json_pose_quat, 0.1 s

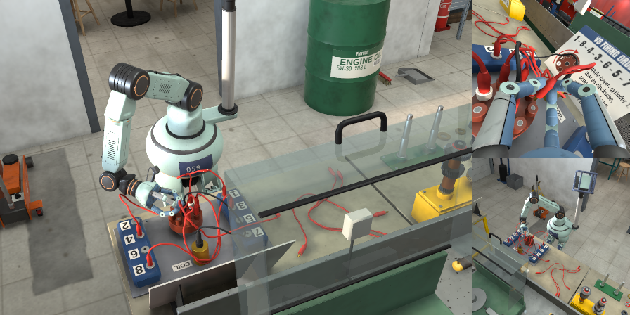R 417 -175 164, 69 69 -21, 71 -70 0, 10, tips 0 -18 146, 8 7 144, -8 5 143. Base. Camera 1617 -423 1280, -74 29 -60, 38 92 -3
{"arm": {"position": [0.417, -0.175, 0.164], "rotation": [0.241, -0.719, -0.299, -0.580], "gripper": 0.010, "thumb": [0.000, -0.018, 0.146], "index": [0.008, 0.007, 0.144], "middle": [-0.008, 0.005, 0.143]}, "base": [0.000, 0.000, 0.000]}

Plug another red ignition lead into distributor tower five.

{"arm": {"position": [0.416, -0.179, 0.158], "gripper": 0.000, "thumb": [0.001, 0.006, 0.132], "index": [0.002, -0.011, 0.135], "middle": [-0.010, -0.006, 0.141]}}
